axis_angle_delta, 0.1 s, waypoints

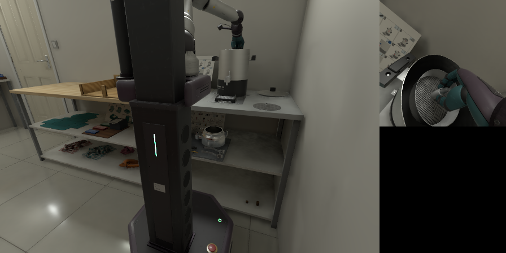R 707 -106 1040, 3 0 -100, 100 1 3, 13, tips 15 32 124, 24 62 125, 6 59 126, -10 43 56, -22 41 51. Base. Camera -594 -298 1044, 86 35 -37, 37 -93 -2

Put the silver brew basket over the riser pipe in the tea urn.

position: 0.0 0.0 -0.1; gripper: 3.3; thumb: 0.0 -1.0 0.0; index: 0.0 1.0 0.0; middle: 0.0 1.2 0.0; ring: 0.0 -0.3 0.2; little: 0.0 -0.2 0.3
base: 0.0 0.0 0.0
